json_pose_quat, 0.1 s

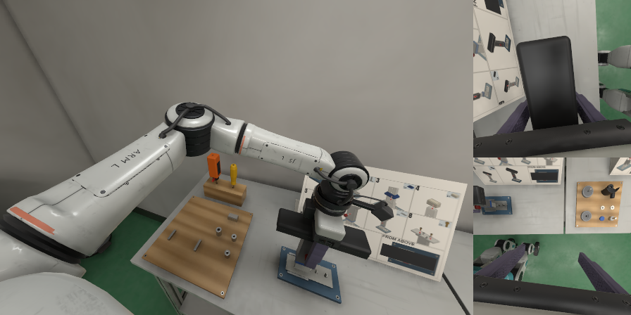R 344 -375 331, 0 0 -100, 0 -100 0, 128. L 456 -13 119, 0 0 -100, -99 -16 0, 82. Base. Head 30 32. Camera 148 44 557, 74 42 -53, 49 -87 0
{"right": {"position": [0.344, -0.375, 0.331], "rotation": [0.000, -1.000, 0.001, 0.000], "gripper": 0.128}, "left": {"position": [0.456, -0.013, 0.119], "rotation": [0.001, -0.762, 0.647, -0.001], "gripper": 0.082}, "base": [0.000, 0.000, 0.000], "head": [0.516, 0.557]}

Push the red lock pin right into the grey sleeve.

{"left": {"position": [0.456, -0.013, 0.145]}, "head": [0.514, 0.558]}
